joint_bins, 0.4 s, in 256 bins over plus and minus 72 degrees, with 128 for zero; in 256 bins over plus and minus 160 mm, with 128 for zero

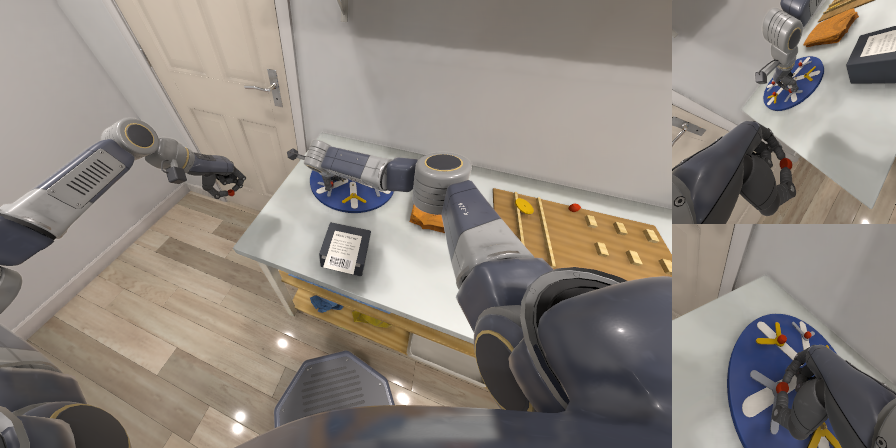R joints 8 78 -98 45 49 -68 84, 692 -125 19, 1 0 -100, 83 -56 1, 5, tips 17 32 106, 18 60 108, 6 45 63, -10 43 56, -22 42 51. L joints 42 86 -86 65 108 -63 -42, 602 179 133, 0 -1 -100, -50 87 0, 5, tips 17 -32 107, 18 -60 108, 7 -45 63, -10 -43 55, -22 -42 51. Torso joints 581. Base. Head -12 53. Camera 104 -14 584, 59 -13 -80, -21 -98 0

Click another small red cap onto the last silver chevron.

129 130 129 131 128 126 128 0 128 128 128 128 128 128 128 128 128 128 128 128 128 128 128 128 128 128 129 128 128 128 0 128 128 128 128 128 128 128 128 128 128 128 128 128 128 128 128 128 128 128 128 128
